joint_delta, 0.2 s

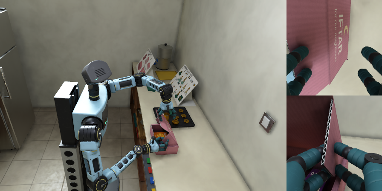R joints 6 26 -42 113 -46 -23 158, 536 -31 118, 90 43 0, 43 -90 0, 0, tips 18 -6 131, 19 6 129, -19 7 130, -19 -6 130. L joints 101 22 -82 84 -91 99 69, 528 66 259, 18 2 -98, 98 12 18, 72, tips 19 45 131, 19 -43 131, -19 -43 131, -19 45 131. Torso joints 662. Base. Camera 282 -998 1093, 5 84 -53, 100 -1 9

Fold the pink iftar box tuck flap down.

R501500501501503501502500t500531477i500468478m500466476r500538465 L468502494499517495500502t500500500i500498500m500497500r500500500 B500500500
